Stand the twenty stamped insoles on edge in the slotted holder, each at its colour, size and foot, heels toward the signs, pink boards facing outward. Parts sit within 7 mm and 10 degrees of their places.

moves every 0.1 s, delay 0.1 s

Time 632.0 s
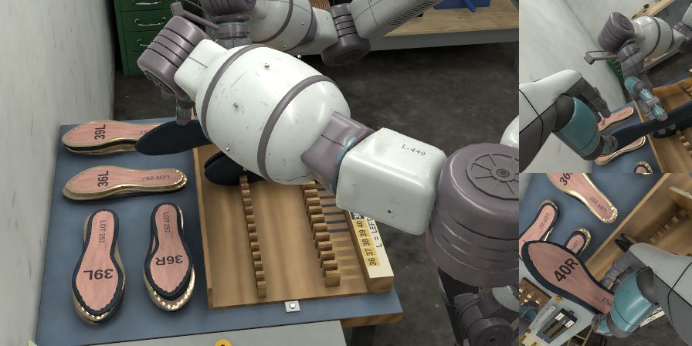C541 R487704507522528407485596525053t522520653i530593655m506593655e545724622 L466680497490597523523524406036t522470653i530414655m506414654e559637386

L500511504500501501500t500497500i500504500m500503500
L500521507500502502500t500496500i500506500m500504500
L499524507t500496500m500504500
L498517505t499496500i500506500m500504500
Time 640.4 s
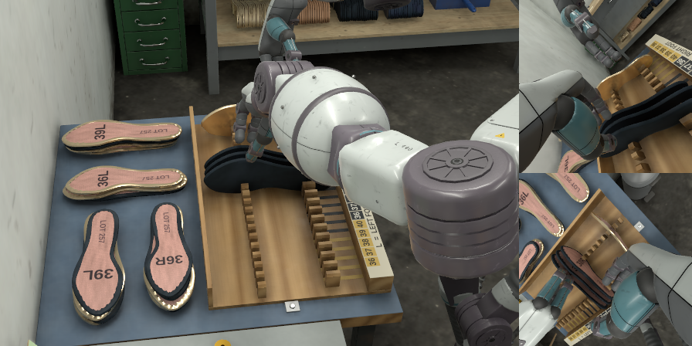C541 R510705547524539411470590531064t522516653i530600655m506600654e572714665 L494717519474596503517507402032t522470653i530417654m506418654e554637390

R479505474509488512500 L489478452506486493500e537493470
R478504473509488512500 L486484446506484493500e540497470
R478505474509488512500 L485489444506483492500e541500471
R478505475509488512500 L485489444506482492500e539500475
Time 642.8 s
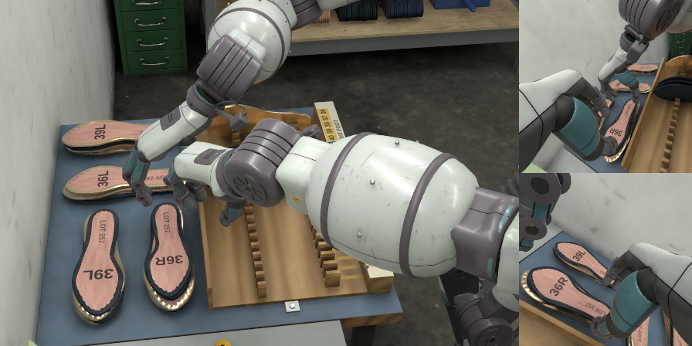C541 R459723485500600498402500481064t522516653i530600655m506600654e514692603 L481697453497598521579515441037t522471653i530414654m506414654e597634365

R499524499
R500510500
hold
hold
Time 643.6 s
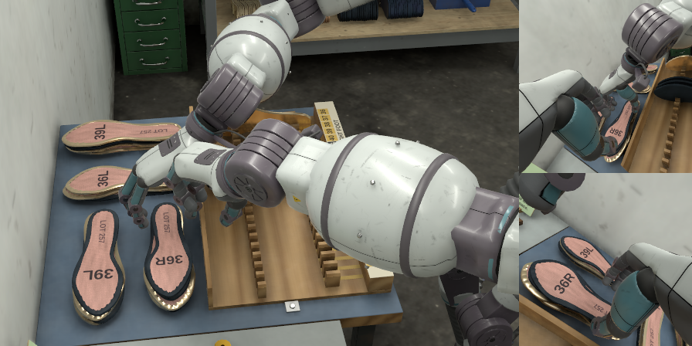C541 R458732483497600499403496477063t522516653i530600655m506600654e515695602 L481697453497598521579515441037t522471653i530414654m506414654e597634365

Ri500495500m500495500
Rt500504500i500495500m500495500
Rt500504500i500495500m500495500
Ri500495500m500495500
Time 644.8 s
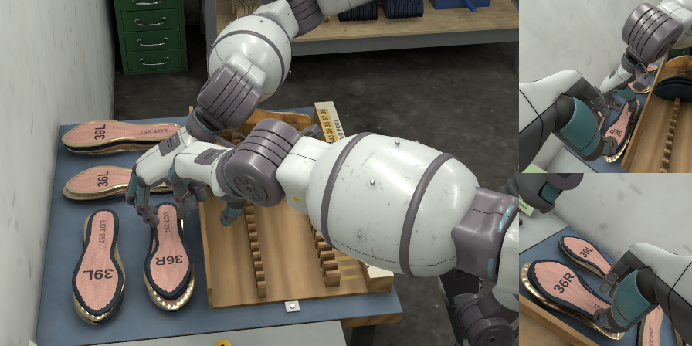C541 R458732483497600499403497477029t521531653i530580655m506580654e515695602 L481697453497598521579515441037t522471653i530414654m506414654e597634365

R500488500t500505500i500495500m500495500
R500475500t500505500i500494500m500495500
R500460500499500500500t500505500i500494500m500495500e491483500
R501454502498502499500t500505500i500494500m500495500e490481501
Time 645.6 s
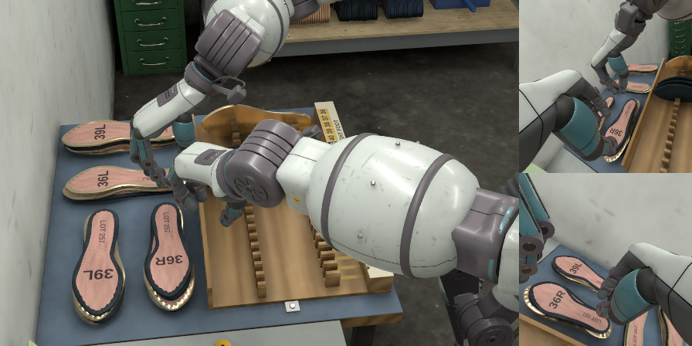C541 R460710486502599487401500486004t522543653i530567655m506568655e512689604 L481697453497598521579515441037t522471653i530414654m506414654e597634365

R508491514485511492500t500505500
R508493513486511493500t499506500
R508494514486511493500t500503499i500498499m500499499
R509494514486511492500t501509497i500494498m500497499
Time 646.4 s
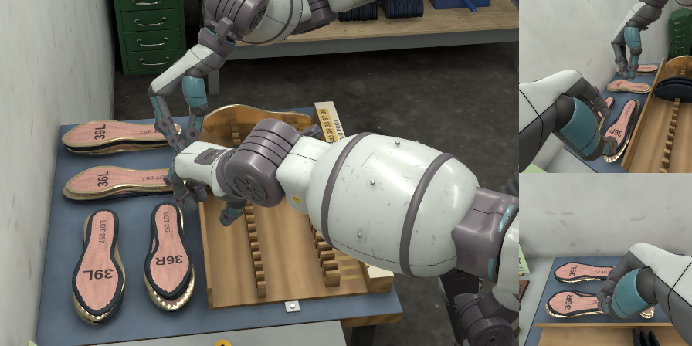C541 R467702496513583446404524513000t521550653i530564655m506562654e524702618 L481697453497598521579515441037t522471653i530414654m506414654e597634365

R510495514488511489500
R510495514489511488500 L499499501500501501500
R509496514490510487500 L497494504500507502500
R509496513490510486500i500498499 L494489507500514504500
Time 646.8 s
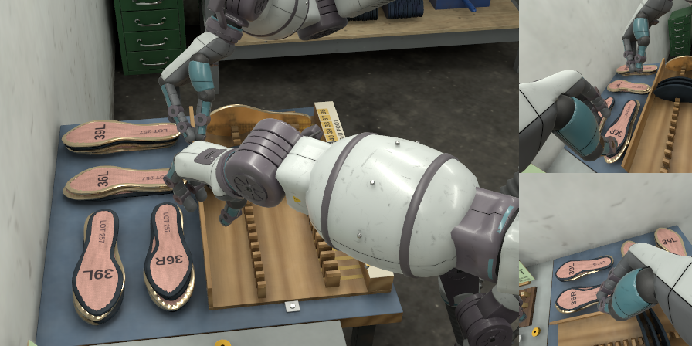C541 R471700502516571431412542523000t521550653i530564655m506563654e530708623 L481697454497598521578515440037t522471653i530414654m506414654e597634365

R509497513491510485500 L491486512500518505500
R509498514492509485500t500502499 L490486517499518506500
R509498514493509484500 L489486529499517505500
R510498513494508484500 L489487540500516505500e464499517
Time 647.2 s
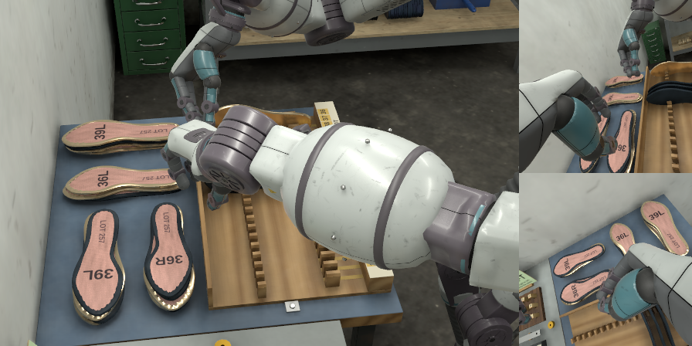C541 R475698507519558421427562528000t521550653i530565655m506563654e535713625 L477691459494598521560520423037t522471653i530414654m506414654e591635367

R509497513494508483500 L489489549500514504500e462497519
R508497513494507483500t501503500i499497499 L489490552500512504500e463496520
R509499513495507482500e505505503 L490493553500511503500e461498523
R509499512495507483500e503496512 L490491553500510503500e462497524
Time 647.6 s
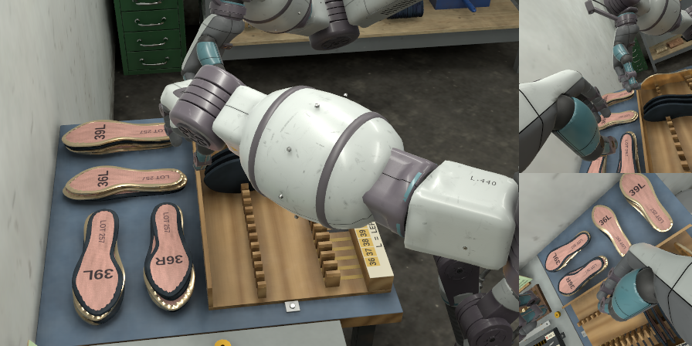C541 R479696512522546414448580529000t521549653i530565655m506563654e538716626 L472687479493597521542522412037t522471653i530414654m506414654e576635374

R509498512495507483500i500497499e503491519 L491492553500509503500e463498526
R509498513495507482500e505496515 L491492554500509503500e464498528
R510498513495507482500e508502508 L491493553500509503500e464499530
R509499512495506484500t500502499i500498499e508501511 L491493549500508503500e467499530
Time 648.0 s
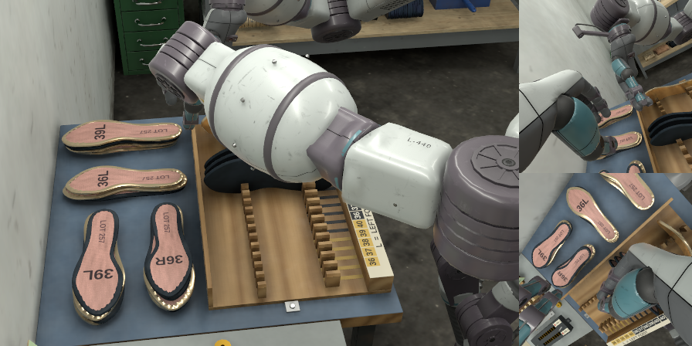C541 R483695517522534409473592528000t521550653i530565655m506563654e540715631 L467683501492597522529523407037t522471653i530414654m506414654e560633385

R505499507496504490500e504498511 L494496531500505502500e480499519
R502500503e501498506 L498498512
hold
R501499498501499500500t501503499i500497499
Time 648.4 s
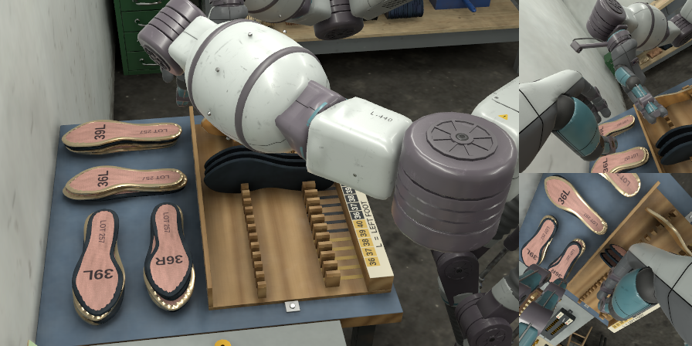C541 R484695520522528406486596525000t521550653i530565655m506563654e542715635 L465682512491597522523523405037t522471653i530414654m506414654e550633393

L500501498501500500500
hold
hold
hold
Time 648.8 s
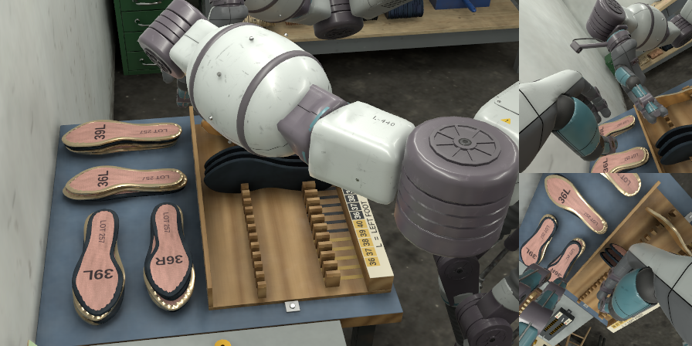C541 R485695520522528407486596526000t521550653i530565655m506563654e542715635 L465682512491597523523524406037t522471653i530414654m506414654e551633393

hold
Rt500499500i500501500m500503501
R500500500500501500500t500485502i500514502m499516502
Rt501477501i501527502m500530502
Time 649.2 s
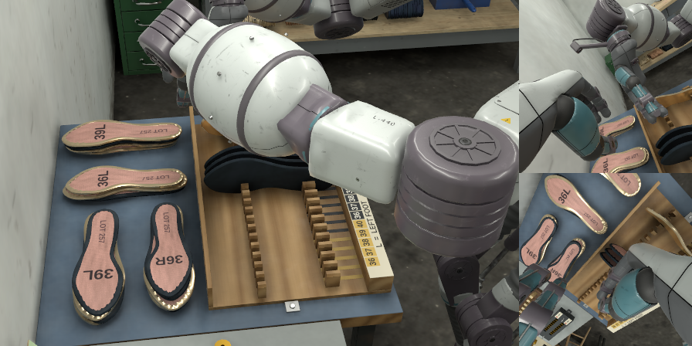C541 R485695520522528407486596526000t521549653i530566655m506565655e542715635 L465682512491597523523524406037t522471653i530414654m506414654e551633393

R499500502t501470500i499527500m500533500
R497496514t500477499i499518498m500521498
R496492529i499512498m500510498
R499491542
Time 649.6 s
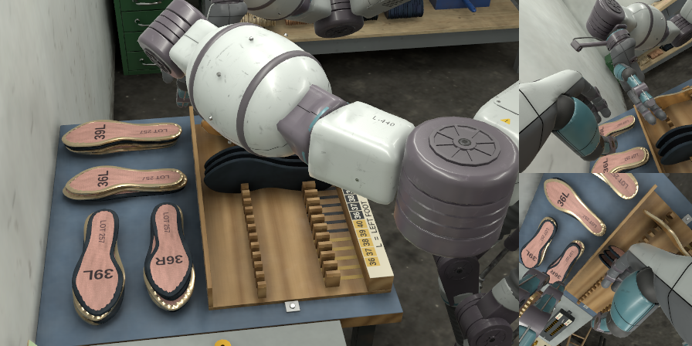C541 R484694523521529407486596526059t522518653i530595655m506599654e542714636 L465682511491597523523524406037t522471653i530414654m506414654e551633393

R506495546499501500500m500501500 L503501504
R517502545i500502500 L514505514497501501500
R527508542499501500500 L526510526494502502500
R532510541499502500500 L533512533493502503500e491479512
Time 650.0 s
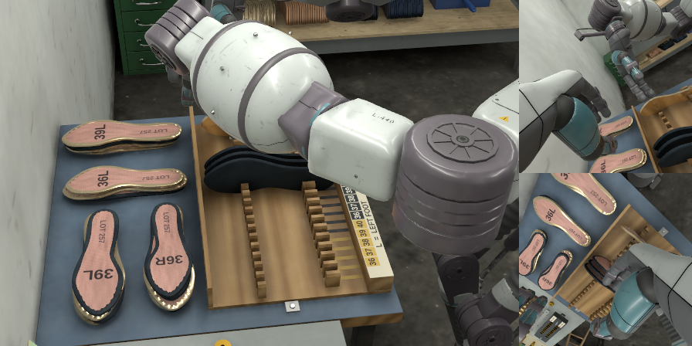C541 R487693542520528406486596525066t521514653i530601654m506601654e550712649 L468684515491597520522522405037t522471653i530414654m506414654e550633393

R533511540499502500500e549500536 L534512534493502503500
R532511539500502500500e550497534 L533512534493503503500
R531513539500502500500e552495533 L533514533493503502500
R530511539e554491532 L533512533493502502500
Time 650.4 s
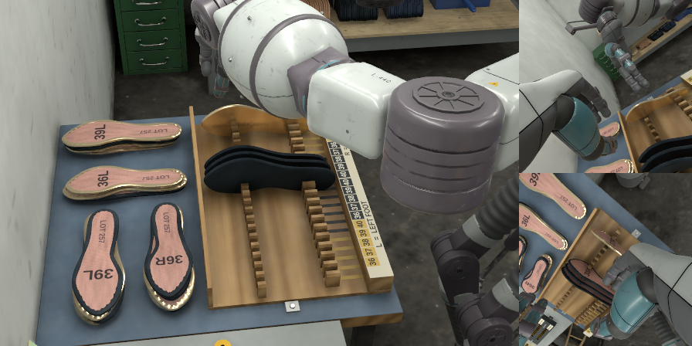C541 R501698561516527405487596525066t521514653i530601654m506601654e576711669 L483690531487599509517512402037t522471653i530414654m506414654e544622401

R532512539499501499500e555491529 L531512531493502502500
R531510538499502500500e555494522 L520507520
R529510536e553504510
R518506523500501500500e534506502 L501500499500500500500
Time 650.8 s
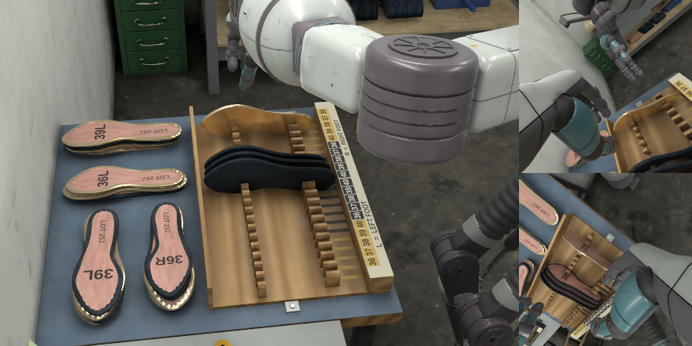C541 R512702576513526404487596524066t521514653i530601654m506601654e593709678 L492693540485599503516505401037t522471653i530414654m506414654e540616407

R507503507
hold
hold
hold
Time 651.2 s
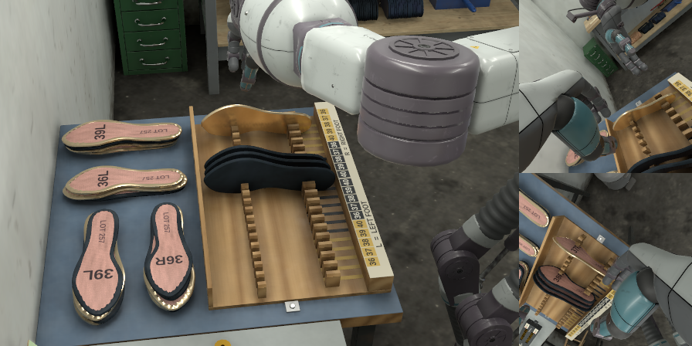C541 R515703579513526404488596524066t521514653i530601654m506601654e602710679 L492693539485599503516506401037t522471653i530414654m506414654e540616407

R501500501
hold
L501500501
L500500501
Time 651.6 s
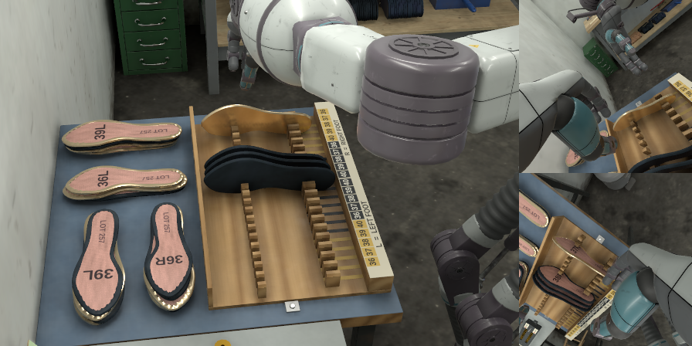C541 R515703580513526404488596524066t521514653i530601654m506601654e602710679 L492693539485599503515506401037t522471653i530414654m506414654e540616408

hold
hold
hold
hold
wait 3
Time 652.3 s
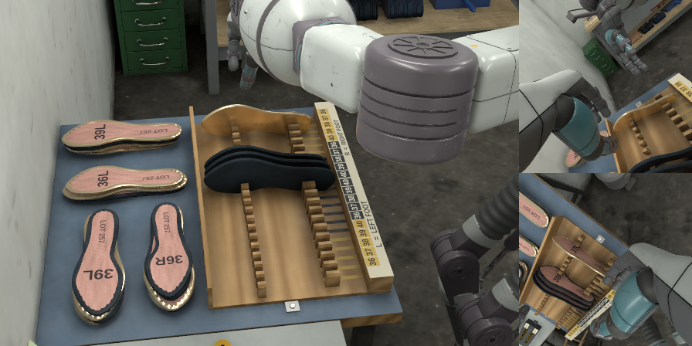C541 R515703580513526404488596524066t521514653i530601654m506601654e602710679 L492693539485599503515506401037t522471653i530414654m506414654e540616408

hold
R498500498
R491502491503495504500
R482504483507490509500 L500498500
R476505478509487511500 L499486500
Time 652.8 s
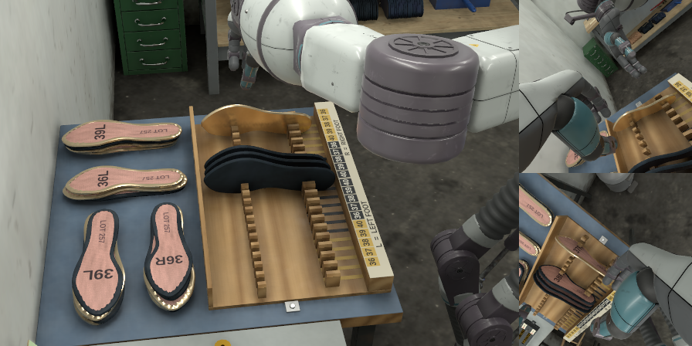C541 R513704577516529406483595526066t521514653i530601654m506601654e599710679 L492693540485599503515505401037t522471653i530414654m506414654e540616408

R476505477510487511500 L499472499
R477505478509488512500e459501485 L500459496
R479505478509488512500e462504482 L501456492501498499500e512482491
R479505477509488512500 L499464478502494498500e520487479
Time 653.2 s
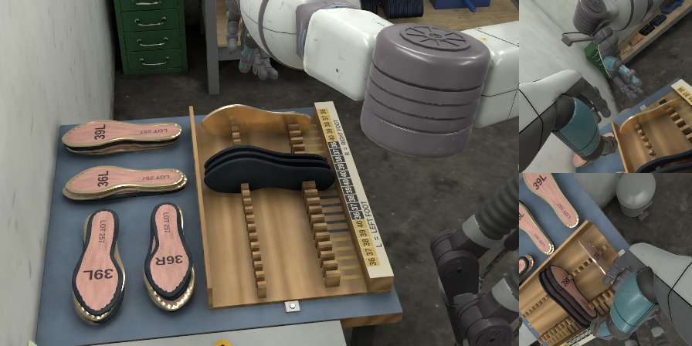C541 R504707568527544414462587532066t521514653i530601654m506601654e582708674 L492681538485599503516506401037t522471653i530414654m506414654e542612407

R478505477509488512500 L495475462503490497500e528495469
R477506475509488511500 L492486450504488497500e533503462
R477504474509487511500 L492489447504488497500e535506462
R479505473509487512500 L493493447504487496500e536508464
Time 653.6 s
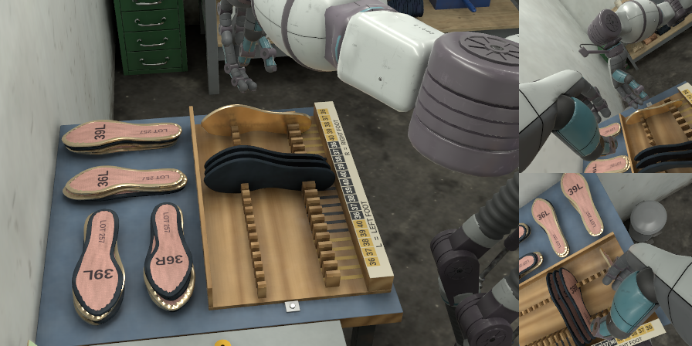C541 R495710558534559426443575534066t521514653i530601654m506601654e567709666 L490671523488599506530509405037t522471653i530414654m506414654e553609396

R479505473509488512500 L493493448504487496500e537508467
R479505473509488512500 L493492449504487496500e536507471
R480506471509488512500 L493492448503487496500e537509471
R480506468509488512500 L493492448503487497500e536508475
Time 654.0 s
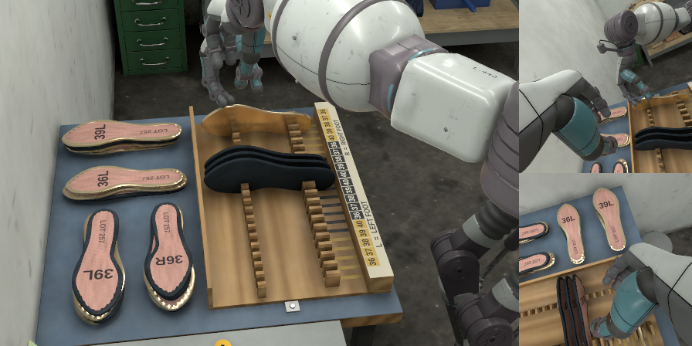C541 R487712548535573441425559529066t521514653i530601654m506601654e553708655 L488668501492599510547513413037t522471653i530414654m506414654e568613382

R480505465509488511500 L493492448504487497500e536509477
R481506463509488511500 L493492448504488497500e536507479
R482506461509487512500 L493492448504488496500
R482505459508487512500 L493491448503487496500
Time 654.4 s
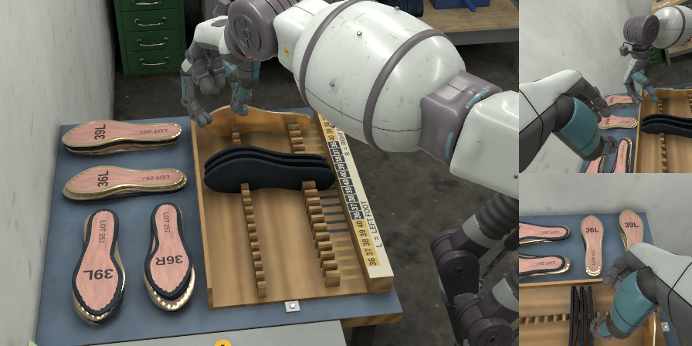C541 R479715533531585458412543521066t521514653i530601654m506601654e541707643 L486664480494599515563516424037t522471653i530414654m506414654e584616373

R482506457508488512500 L493493448503487496500
R482507456508488512500 L493493448503487497500e531507487
R482507456509487512500 L494493451504488497500e527504490
R482507456509487512500 L496495469502492498500
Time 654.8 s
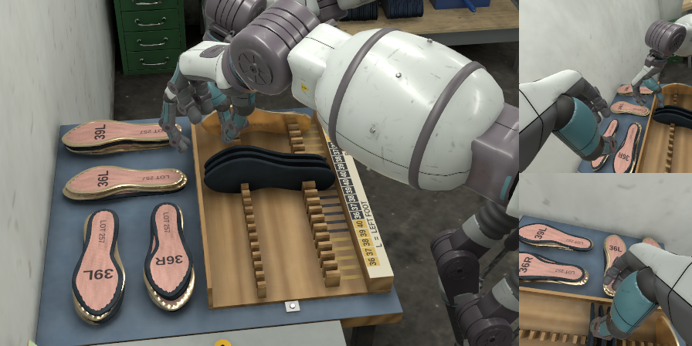C541 R472718516523594474404525508066t521514653i530601654m506601654e530705629 L484661458496598520576516437037t522471653i530414654m506414654e597620367

R482506456508488512500e479490467
R483507457508488512500e481489467 L499500501
R482508458508488511500e483490467
R483509456508487511500e485492466
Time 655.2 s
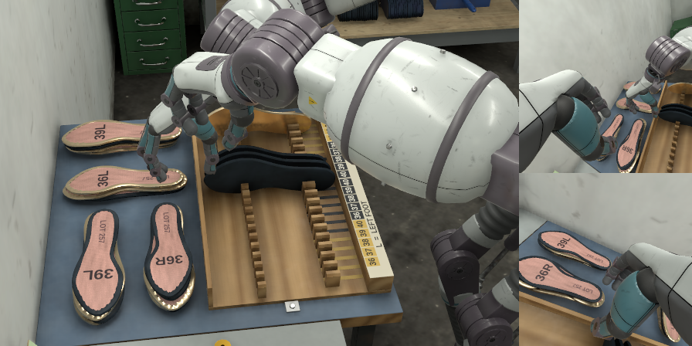C541 R464721498510599489401509492066t521514653i530601654m506601654e522701614 L483660453496598521580516441037t522471653i530414654m506414654e601621366

R485513458507488511500e488494468
R490522469505491509500e496501479 L501500499
R494530483502495505500e503508490
R498523495500498502500
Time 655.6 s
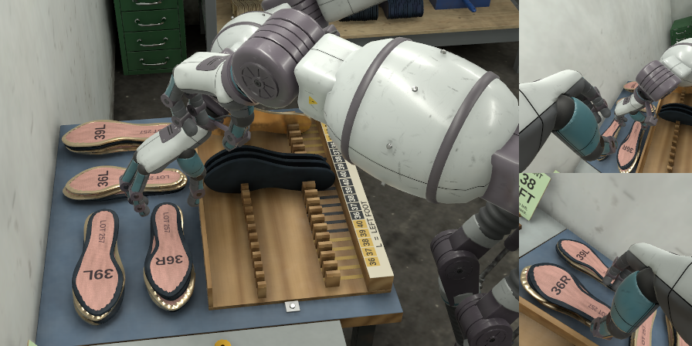C541 R459728484497600500403497477066t521514653i530601654m506601654e517698601 L483660453496598520580516441037t522471653i530414654m506414654e601620366

R500510500
hold
hold
hold
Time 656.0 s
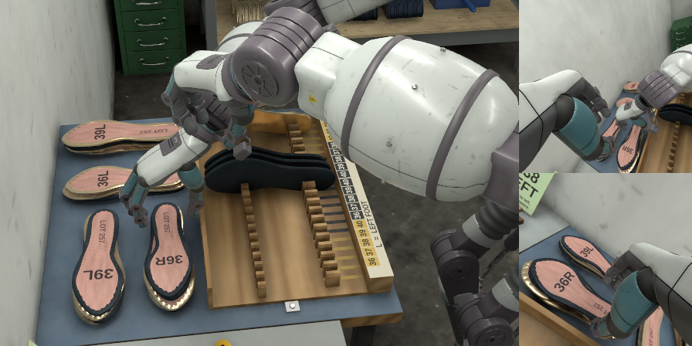C541 R458732483496600499403496476066t521514653i530601654m506601654e518700600 L483660453496598520579515441037t522471653i530414654m506414654e601621366

hold
L499500500
L499500500
L499500499
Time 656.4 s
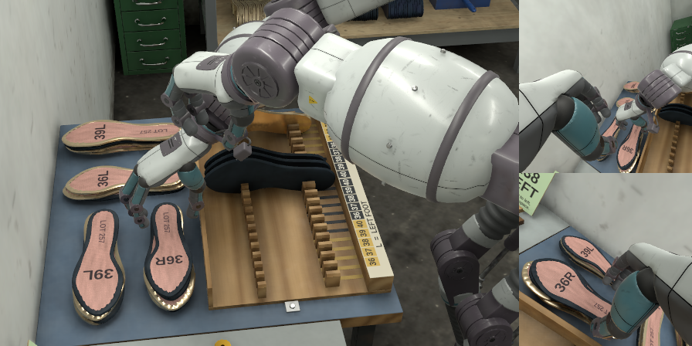C541 R458732483497600499403496477066t521514653i530601654m506601654e518701600 L483660453496598520579516441037t522471653i530414654m506414654e601621366

hold
hold
hold
Rt500504500i500496500m500497500
Rt500506500i500495500m500495500
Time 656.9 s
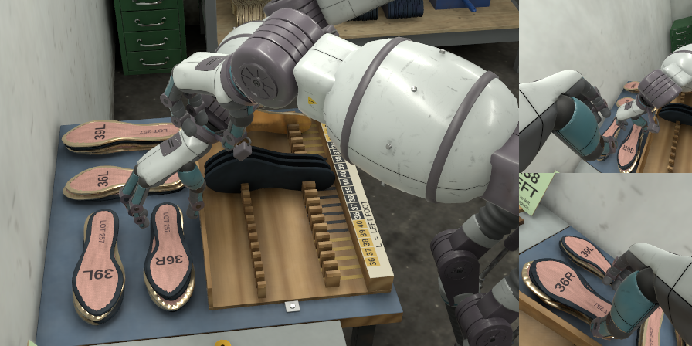C541 R458732483497600499403496477066t521514653i530601654m506601654e518701600 L483660453496598520579516441037t522471653i530414654m506414654e601621366

Ri500495500
Rt500504500i500495500m500495500
Rt500504500i500495500m500495500
Ri500495500m500495500
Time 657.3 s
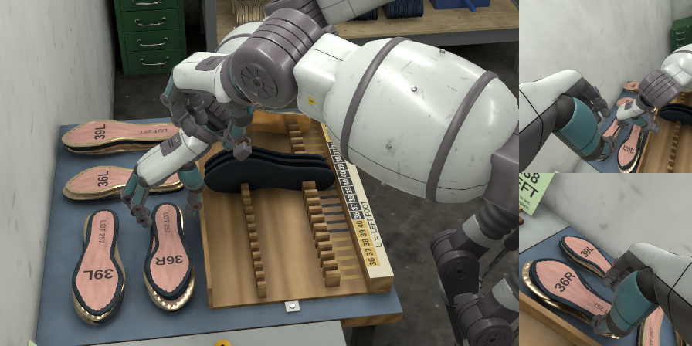C541 R458732483497600499403496477055t522520653i530595655m506596654e518701600 L483660453496598520579516441037t522471653i530414654m506414654e601621366

Rt500504500i500495500m500496500
Rt500504500i500495500m500496500
Rt500504500i500495500m500496500
Rt500504500i500495500m500496500
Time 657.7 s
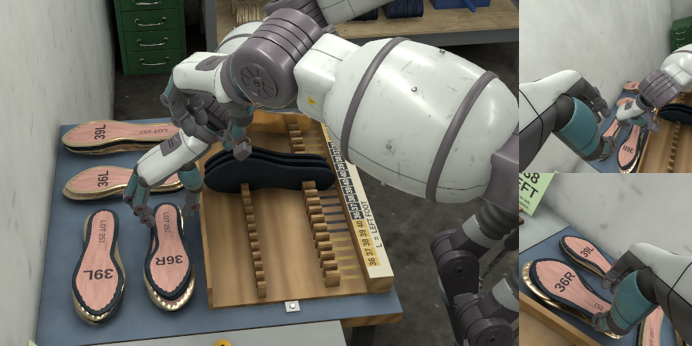C541 R458732483497600499403496477045t522525653i529589655m506590654e518701600 L483660453496598520579516441037t522471653i530414654m506414654e601621366

Rt500504500i500495500m500496500
Rt500504500i500495500m500496500
Rt500505500i500495500m500496500
R500498500t499505500i500495500m500496500
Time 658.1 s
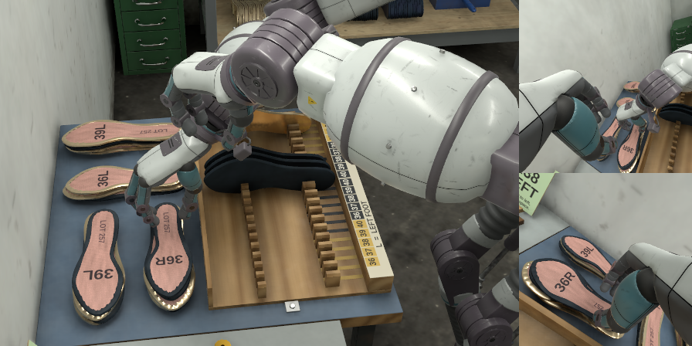C541 R458732483497600499403496477034t522529653i529583655m506585654e518701600 L483660453496598520579516441037t522471653i530414654m506414654e601621366

R500487500t499505500i500495500m500496500
R500473499t500505500i500495500m500496500
R499459500t500505500i500495500m500496500
R500453501499501499500t500505500i500495500m500496500e489480497
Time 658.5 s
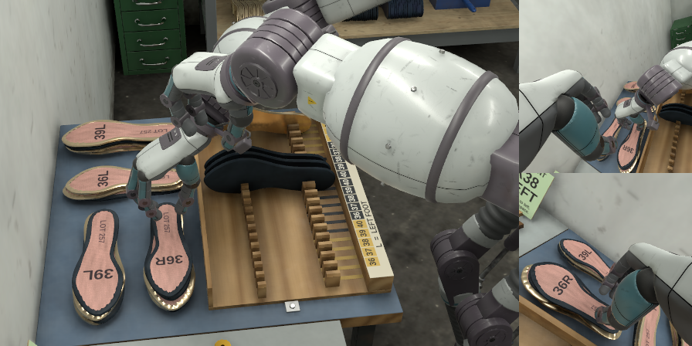C541 R458727483496600499403496477022t521535653i529576655m506580654e517699600 L483660453496598520579516441037t522471653i530414654m506414654e601621366

R502456507495504497500t500505500i500495500m500496500e493485504
R506465513490508495500t500505500i500495500m500496500e500497511
R508477518486511493500t500505500i500494500m500496500e507509516
R508484518485511492500t500505500i500494500m500496500 L500500501
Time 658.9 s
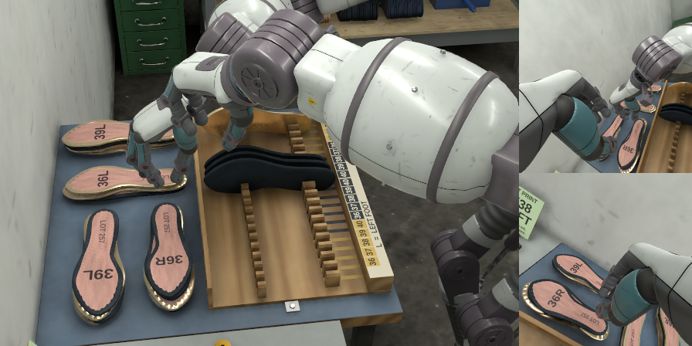C541 R460710485500600492402499482011t522541653i529570655m506575654e515694601 L483660453496598521579516441037t522471653i530414654m506414654e601621366

R507490518485511492500t500505500m500495500
R508493517485511492500t500505500m500495501
R508494518486511493500t500505500m500495500
R509494518486511492500t500501500m500499500
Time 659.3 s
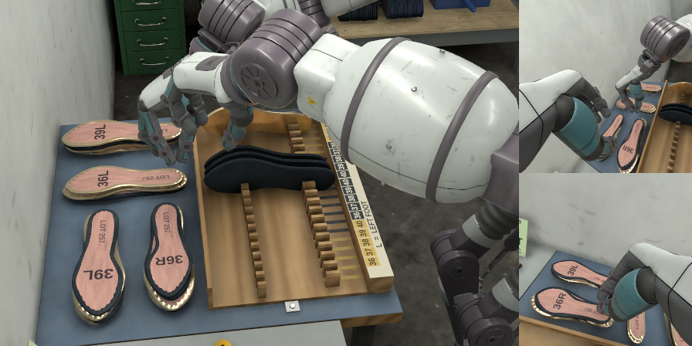C541 R463704492508595470400508498000t522547654i529565655m506569655e520701609 L483660453496598520579516441037t522471653i530414654m506414654e601621366

R509494518486511492500t500507498i500495498m500498499
R509494518486511491500t501514495i500491496m500496498
R509494518487511491500t501515495i500490496m500495498e517514514
R509495518487511490500t501506498i500495498m500499499e516513513
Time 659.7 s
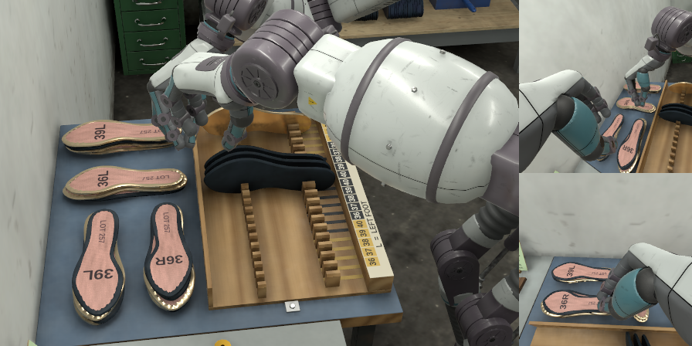C541 R467701499513586450403521511000t521550653i530564655m506565654e527708615 L483660453496598521579516441037t522471653i530414654m506414654e601621366

R509495518488511489500t501502499i500498499m500502501
R509496518489511488500t500501499 L499502503500501500500
R509494517490510487500 L495505519500505502500
R509496517490510486500 L490511537500510503500
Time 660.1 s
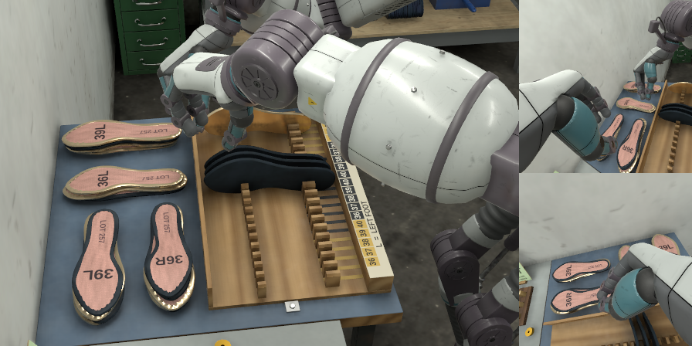C541 R470698506516573434410538521000t521550653i530565655m506565654e534714620 L483660453496598521579516441037t522471653i530414654m506414654e601621366

R509497518491510485500 L488515548499513504500e462498515
R508497518492510485500 L486515550500513504500e461498517
R509497517493509484500 L487515549500513504500e463499517
R510497516493508483500e506499511 L489515547500513504500e461502520
